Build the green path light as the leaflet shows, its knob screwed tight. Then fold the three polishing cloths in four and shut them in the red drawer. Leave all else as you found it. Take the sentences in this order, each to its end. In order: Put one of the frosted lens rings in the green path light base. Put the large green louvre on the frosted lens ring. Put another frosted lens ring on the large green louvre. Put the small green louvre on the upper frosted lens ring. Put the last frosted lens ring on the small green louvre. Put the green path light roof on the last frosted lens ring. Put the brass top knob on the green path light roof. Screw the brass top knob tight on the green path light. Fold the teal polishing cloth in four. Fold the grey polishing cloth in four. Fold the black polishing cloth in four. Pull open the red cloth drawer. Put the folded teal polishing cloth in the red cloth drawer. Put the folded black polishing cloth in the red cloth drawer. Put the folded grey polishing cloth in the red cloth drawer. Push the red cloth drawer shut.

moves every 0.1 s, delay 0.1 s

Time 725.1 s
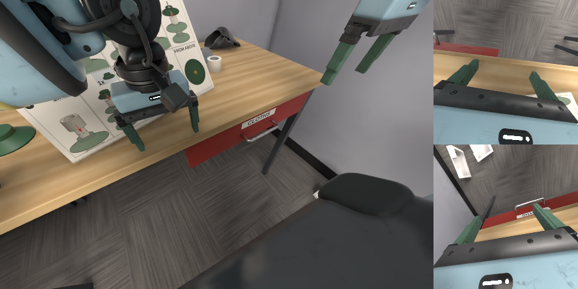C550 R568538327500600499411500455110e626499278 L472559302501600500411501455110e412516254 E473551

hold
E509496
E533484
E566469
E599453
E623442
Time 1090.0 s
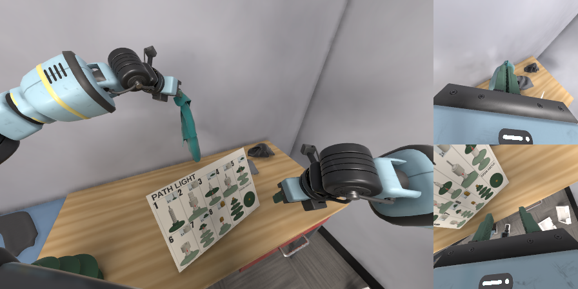C535 R548594310495592538599500514056e624554265 L464537388531547583594500465003e388533299 E509535

L506465499506501498500e504486499
L504478499
hold
hold
hold
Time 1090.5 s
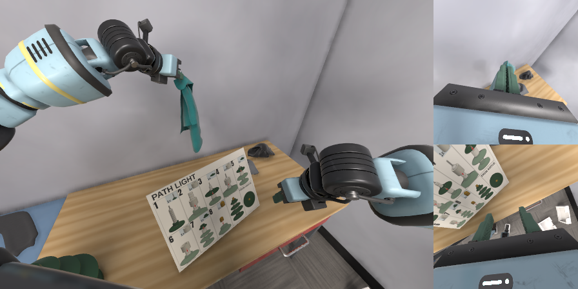C535 R548594310495592538599500514056e624554265 L466525388532542585594500465003e389529299 E509535

hold
hold
L500500500
hold
hold
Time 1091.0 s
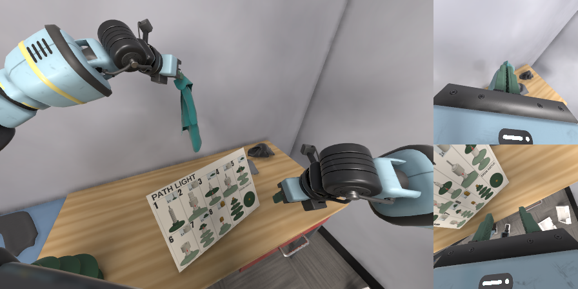C535 R548594310495592538599500514056e624554265 L466525388532542585594500465003e389529299 E509535

hold
hold
hold
hold
hold
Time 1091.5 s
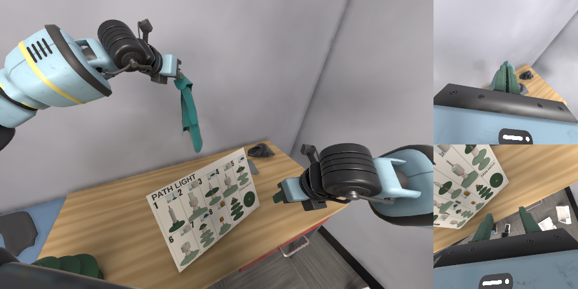C535 R548594310495592538599500514056e624554265 L466525388532542585594500465003e389529299 E509535

L506487499502502499500
L512475497504503498500
L515469496505503498500
L515470497505504499500
L514470497504504498500
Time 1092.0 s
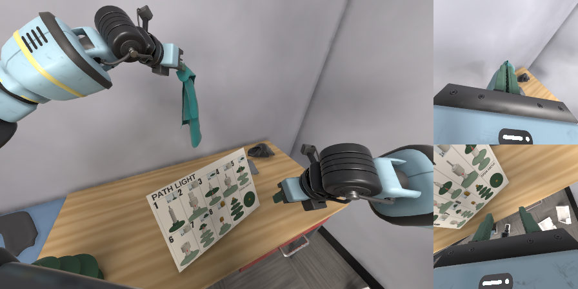C535 R548594310495592538599500514056e624554265 L471515386537536586592500461003e393526300 E509535

L513471497504503498500
L514470497505504498500
L515472495505504498500e509488501
L519482487503503499500
L523491478502504499500
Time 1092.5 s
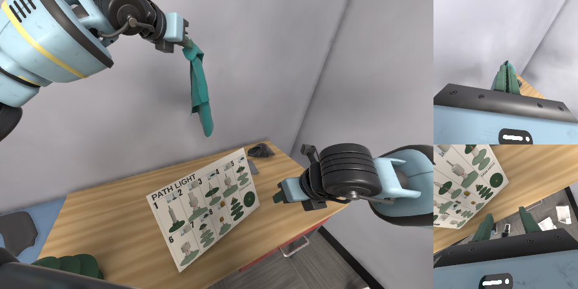C535 R548594310495592538599500514056e624554265 L479499384544528586589500455003e398520301 E509535

L525495473502504499500
L525497473502504499500
L525497474501504499500
L525497474501504499500
L526497473501504499500
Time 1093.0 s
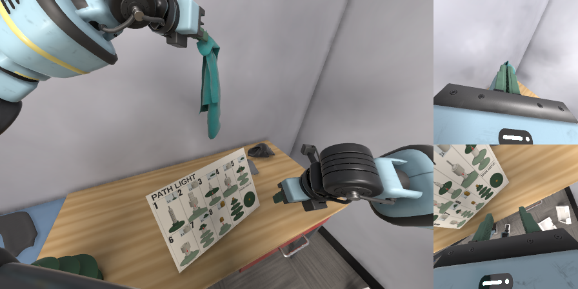C535 R548594310495592538599500514056e624554264 L493497370550525583586500448003e400518301 E509535

L526497473501504499500e509491500
L525496474502504499500
L523496476502504500500
L514499485
L505500495
